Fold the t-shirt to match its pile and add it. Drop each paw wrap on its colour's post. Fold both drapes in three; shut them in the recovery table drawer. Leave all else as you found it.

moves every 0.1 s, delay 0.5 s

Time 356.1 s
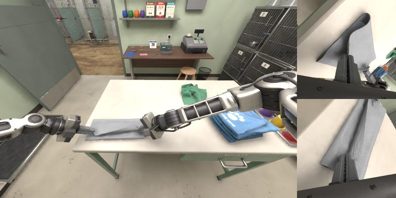C543 R488618316432571518445434552002e587541300 L433618316565572525552434554002e374538247 E500543

hold
R502500498 L499500498
R505500495 L496500494
R508499491e514509492 L493499490
R510498488 L490498487
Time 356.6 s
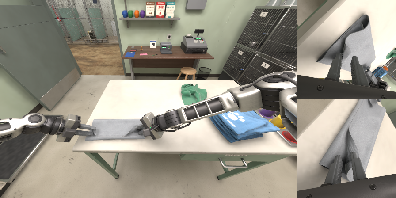C543 R488618316432571518446434552020e587541300 L432618316565572525552434554020e374538247 E500543

R512498486 L489498486
R512499486 L489499485
R510499487 L490499487
R508499490 L493499490
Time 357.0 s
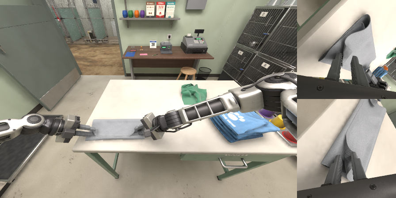C543 R489618315432571518445434552020e588541299 L432618314565572525552434554020e373538245 E500543

R505499494 L496499494
hold
L499500500
hold
